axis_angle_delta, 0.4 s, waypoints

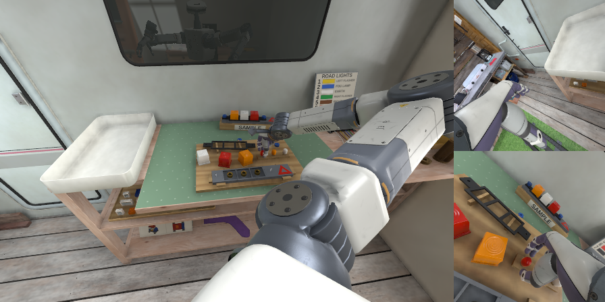R 274 -685 55, 0 0 -100, 62 -78 0, 34, tips 15 22 124, 23 71 126, 6 71 125, -10 40 66, -21 39 60. L 625 2 258, 0 0 -100, -100 0 0, 96, tips 15 12 123, 21 -106 124, 4 -106 125, -13 -107 122, -28 -104 102. Base. Head -59 39. Camera 94 -74 553, 40 -67 -63, -86 -52 0

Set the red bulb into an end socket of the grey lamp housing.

right position: 0.0 0.0 -0.1; gripper: 1.2; thumb: 0.0 1.2 0.0; index: 0.0 -1.2 -0.1; middle: 0.0 -1.2 0.0; ring: 0.0 0.0 -0.1; little: 0.0 0.0 0.0
left position: 0.0 0.0 0.0
base: 0.0 0.0 0.0
